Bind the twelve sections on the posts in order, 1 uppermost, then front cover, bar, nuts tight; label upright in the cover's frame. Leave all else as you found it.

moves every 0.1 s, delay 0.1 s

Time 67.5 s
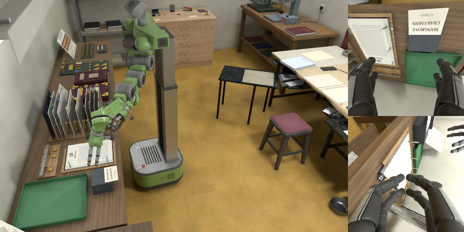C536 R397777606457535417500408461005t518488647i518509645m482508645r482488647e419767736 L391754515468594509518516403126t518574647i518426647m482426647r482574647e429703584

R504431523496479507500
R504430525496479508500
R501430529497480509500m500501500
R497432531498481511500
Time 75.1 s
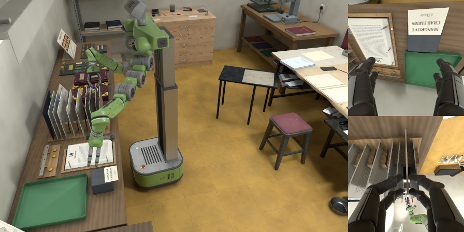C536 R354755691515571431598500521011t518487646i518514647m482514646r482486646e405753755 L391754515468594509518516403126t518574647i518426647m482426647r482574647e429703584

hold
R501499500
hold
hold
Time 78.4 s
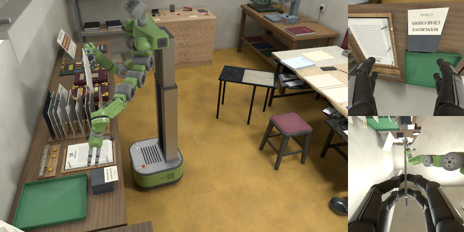C536 R361694661522497403598500522000t519494645i518507646m482507646r482494646e393752746 L391754514468594509518516403126t518574647i518426647m482426647r482574647e429703584

R507455476481502493500
R510461473483503490500e506500487
R512473471487505486500e513501490
R514486470492506483500e519502493 Le500500500
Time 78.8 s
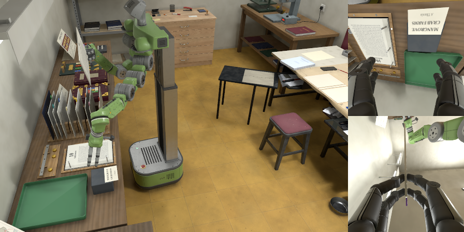C536 R363678651518475405598494520000t519494645i518507646m482507646r482494646e393752742 L391754514468594509518516403126t518574647i518426647m482426647r482574647e429703584

R514500472497506482500
R514507474501506482500
R513511475503506481500
R514511475503506481500
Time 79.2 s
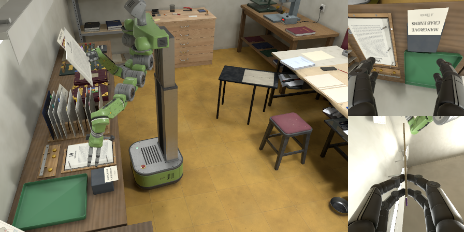C536 R368678638503470404594470512000t519494645i518507646m482507646r482494646e400752740 L391754514468594509518516403126t518574647i518426647m482426647r482574647e429703584

R514512474503506481500
R514512475503506481500
R514512475503506481500t500526483m500460469r500539470
R514511475503506482500
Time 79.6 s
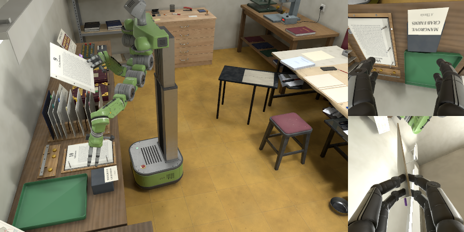C536 R373683626486477404581442502000t519495644i518507646m482507646r482494645e408748738 L391754514468594509518516403126t518574647i518426647m482426647r482574647e429703584

R514512474503506482500
R513512475503506482500e506494483
R513515475503506481500e506496480
R513519475502506481500t500525484i500458468m500459467e507496481
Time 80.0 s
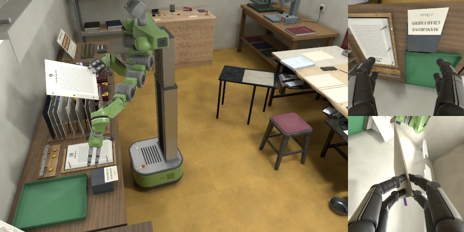C536 R378689614473487405563422493000t519495644i518508646m482507646r482494645e411745732 L391754514468594509518516403126t518574647i518426647m482426647r482574647e429704584

R514525474501506482500e508497483
R514531475500506483500e508502484
R514540476499506483500e508506486
R513546477498506484500
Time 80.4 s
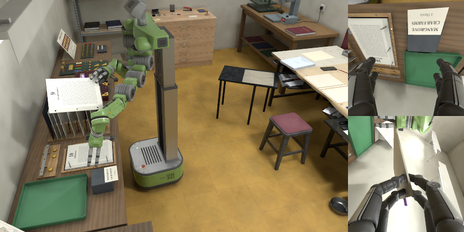C536 R383702603462497407540409487000t519495644i518507646m482507646r482494645e414745726 L391754514468594509518516403126t518574647i518426647m482426647r482574647e429704584

R511550481496505487500
R509552486494504491500
R507555490494504494500
R506555492493504496500
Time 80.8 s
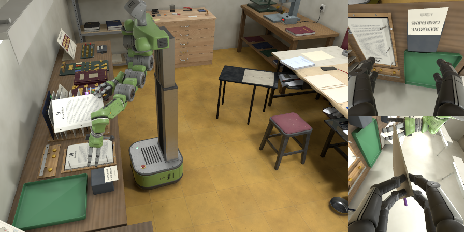C536 R386722596456498410525404490000t519495644i518508646m482508646r482494645e416751725 L391754514468594509518516403126t518574647i518426647m482426647r482574647e429704584

R505555494493504497500t500525485r500538471
R504556496492503499500
R503555498492503500500
R503555499492503501500
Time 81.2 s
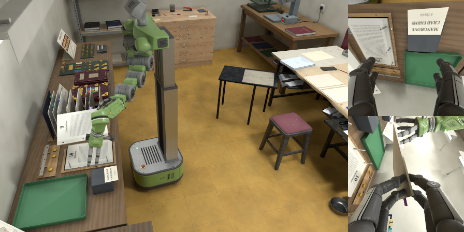C536 R387745593452491413521402498000t519495644i518507646m482508646r482494645e418761724 L391754514468594509518516403126t518574647i518426647m482426647r482574647e429704584

R502556500492503501500
R502555500492503501500
R503550500493502501500
R503542500493502501500
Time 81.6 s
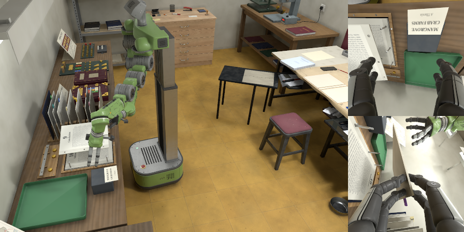C536 R388768592448483417522403507000t519495644i518508646m482508646r482494645e419769722 L391754514468594509518516403126t518574647i518426647m482426647r482574647e429704584

R503532500495502501500t500524486i500458467m500458466
R502520500496501501500
R501509501
R500502502
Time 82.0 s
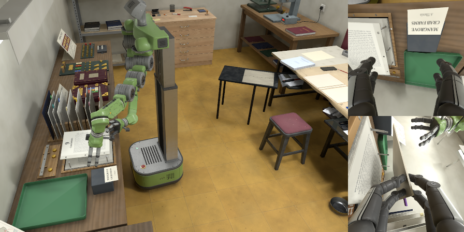C536 R389781592446477419523403512000t519494644i518507646m482508646r482494645e420767715 L391754514468594509518516403126t518574647i518426647m482426647r482574647e429704584

hold
hold
hold
hold
hold
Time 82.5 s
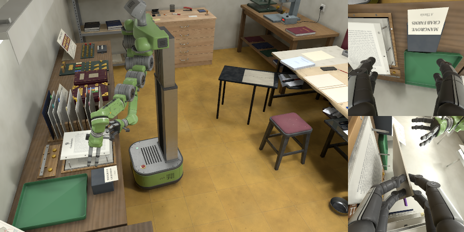C536 R388781592446477419523403512000t519494645i518507646m482508646r482494645e420767715 L391754514468594509518516403126t518574647i518426647m482426647r482574647e429704584

R500497502
hold
hold
Rm500458465r500537472
hold
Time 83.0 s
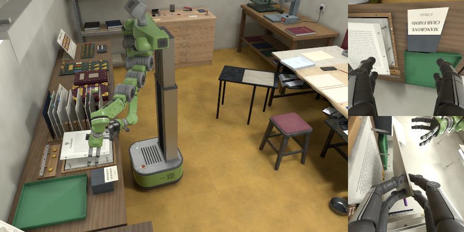C536 R388781592446477419523403512000t519494645i518507646m482508646r482494645e420767715 L391754514468594509518516403126t518574647i518426647m482426647r482574647e429704584

R502500502499499500500
R502503502500497500500
R502507502501497500500
R501509502500498500500
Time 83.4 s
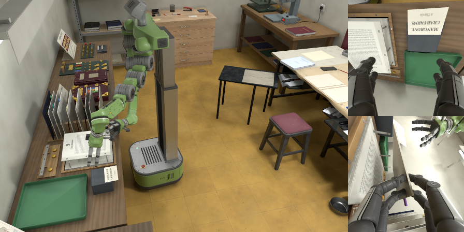C536 R389782592448478417522403512000t519494645i518507646m482507646r482494645e420767716 L391754514468594509518516403126t518574647i518426647m482426647r482574647e429704584

R501509502500499500500
R501509502
R501506501502500499500
R501504501505501498500
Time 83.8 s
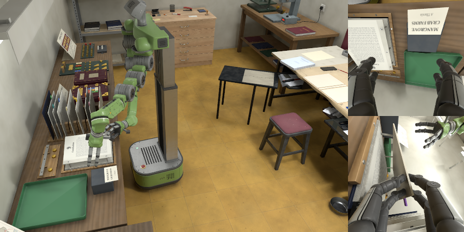C536 R389787592449480416521403511000t519494645i518507646m482507646r482494645e419767715 L391754514468594509518516403126t518574647i518426647m482426647r482574647e429704584

R501501502508501496500
R501497502511502495500
R501498502514502494500
R501499501515502493500t500523487i500458466m500458464r500537473
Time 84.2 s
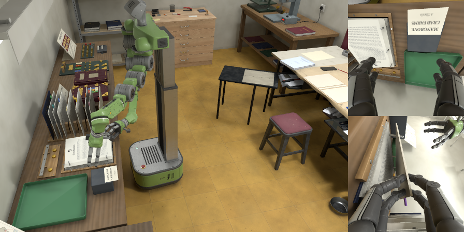C536 R389788591446498416513401494000t519494645i518507646m482507646r482494645e420768719 L391754514468594509518516403126t518574647i518426647m482426647r482574647e429704584

R501503501516503491500
R501506501516503490500
R501510502515503490500
R500512502513503490500t500525485i500460469m500460466r500538472e500486490 Le500500499
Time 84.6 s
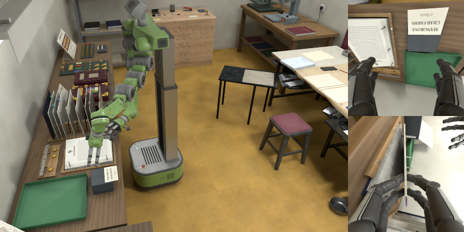C536 R389792591445524420498404473000t519493646i518506645m482506645r482493646e420766719 L391754514468594509518516403126t518574647i518426647m482426647r482574647e429704584

R500512502510503490500
R500509502506502492500t500527484i500461470m500461468r500539471
R500507503504501495500
Rm500462469r500540469
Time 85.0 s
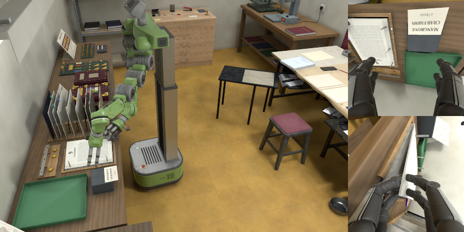C536 R389796592447537424487408464000t519492646i518505645m482505644r482492646e420763717 L391754514468594509518516403126t518574647i518426647m482426647r482574647e429704584

hold
hold
R501500501501501500500
Rt500525485i500464475m500465474r500538473
R503498505t500512494i500482491m500482490r500519490
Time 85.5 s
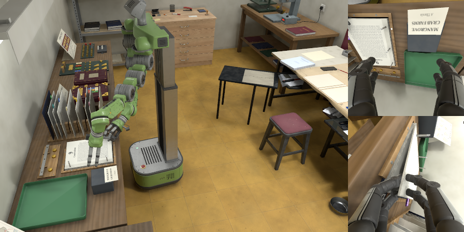C536 R389797592447538424487408463000t519492646i518505645m482505644r482492646e420763716 L391754514468594509518516403126t518574647i518426647m482426647r482574647e429704584

R507496511501500500500t500499500i500499500m500500501r500501500
R512490519501498500500t500499500i500501500m500501500r500499500
R517482529500496501500t500499499i500501499m500501499r500499499
R516464531498491503500t500499499i500501499m500501499r500499499
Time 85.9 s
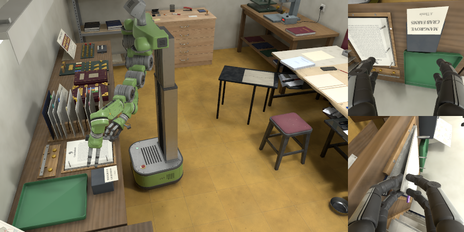C536 R392795596449539424487408462002t519489647i518507646m482507645r482489648e420764720 L391755514468594510518516403126t518574647i518426647m482426647r482574647e429704584

R511449527497486505500t500498500i500503500m500502500r500497500
R506440523497482506500i500504501m500504501
R504436522497481507500i500504501m500504501r500498500
R504435522496480507500t500499500i500503501m500504502
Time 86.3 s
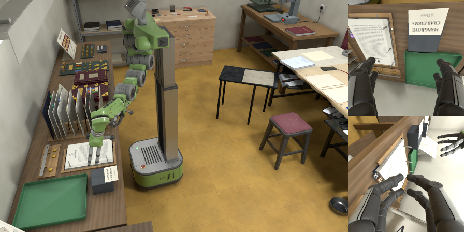C536 R397774607463533413501407464006t519488647i518510646m482509645r482487647e419766736 L391754515468594509518516403126t518574647i518426647m482426647r482574647e429704584

R505434523496480507500
R502433525497480508500i500502501m500502501
R498433526497481509500
R490435526497482510500i500501500
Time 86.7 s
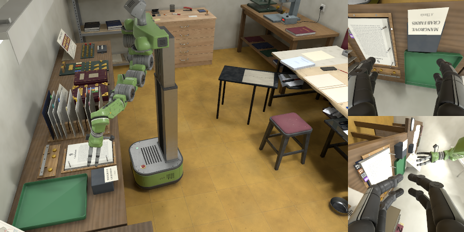C536 R399747617486527405520407470009t519487647i518512647m482512647r482487647e417763746 L391754514468594509518516403126t518574647i518426647m482426647r482574647e429704584

R481438526498483512500
R471442527499485515500
R462447527500487517500
R454455526500491518500
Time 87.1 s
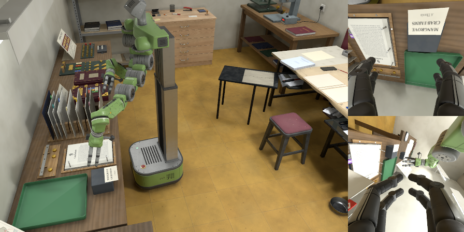C536 R390723627503524403543412479010t519487647i518513646m482513647r482487647e413757744 L391754515468594509518516403126t518574647i518426647m482426647r482574647e429704584

R447463525500494518500
R442470524500496519500
R439476523501498519500
R438480521501500519500
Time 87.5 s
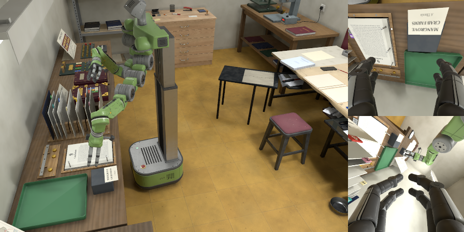C536 R368708637505526404566427484010t519487647i518513646m482513647r482487647e401750738 L391754514468594509518516403126t518574647i518426647m482426647r482574647e429704584

R437482520500501519500
R437483520500501519500
R437484521501501519500
R438483521501501519500
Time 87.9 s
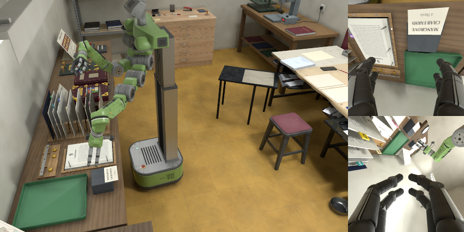C536 R338701646497528404585450483010t519487647i518513646m482513647r482487647e382740735 L391754514468594509518516403126t518574647i518426647m482426647r482574647e429704584

R438483521500502520500
R438485521500501520500
R438489522501500519500
R439499524504497518500
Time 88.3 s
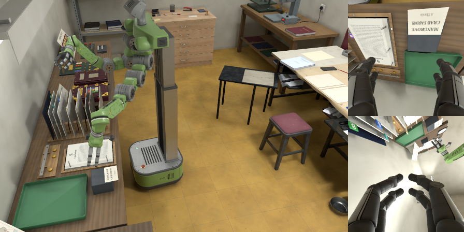C536 R315695654491527404595473483010t519487647i518513646m482513647r482487647e371735736 L391754514468594509518516403126t518574647i518426647m482426647r482574647e429704584

R441512527508495517500
R451528529512491514500
R463543529516488510500
R476554527518486507500
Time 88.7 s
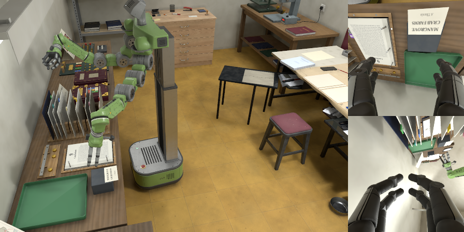C536 R290706666496541409600498494010t519487647i518513646m482513647r482487647e354724741 L391754514468594509518516403126t518574647i518426647m482426647r482574647e430704584

R485558525519486504500
R490561523519487503500
R492562520518487502500
R494559515514490501500
